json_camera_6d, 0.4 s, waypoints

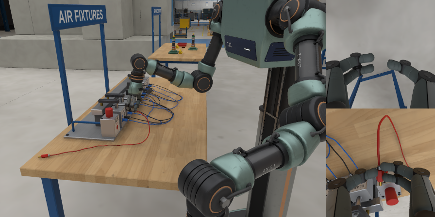R -141 11 1216, -13 93 34, -35 27 -89, 5, tips 0 -13 130, 12 7 130, -12 10 130. L 71 345 498, 1 93 37, 85 19 -50, 22, tips 0 20 130, 12 -19 130, -12 -19 131. Base. Camera 584, -1 -93 -37
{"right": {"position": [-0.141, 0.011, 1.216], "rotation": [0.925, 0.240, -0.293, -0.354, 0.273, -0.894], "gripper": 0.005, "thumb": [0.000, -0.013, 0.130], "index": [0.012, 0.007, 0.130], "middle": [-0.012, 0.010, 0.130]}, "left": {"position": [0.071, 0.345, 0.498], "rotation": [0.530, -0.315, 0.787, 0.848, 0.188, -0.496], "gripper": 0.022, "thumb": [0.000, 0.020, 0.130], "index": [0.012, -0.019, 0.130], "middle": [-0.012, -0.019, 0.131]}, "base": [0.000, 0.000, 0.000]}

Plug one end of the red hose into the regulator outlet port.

{"right": {"position": [-0.166, 0.072, 1.238], "rotation": [0.988, 0.060, -0.140, -0.152, 0.356, -0.922], "gripper": 0.000, "thumb": [0.000, 0.011, 0.109], "index": [0.012, -0.012, 0.116], "middle": [-0.012, -0.010, 0.116]}, "left": {"position": [0.071, 0.345, 0.498], "rotation": [0.530, -0.315, 0.787, 0.848, 0.188, -0.496], "gripper": 0.022, "thumb": [0.000, 0.021, 0.130], "index": [0.012, -0.019, 0.130], "middle": [-0.012, -0.019, 0.131]}, "base": [0.000, 0.000, 0.000]}
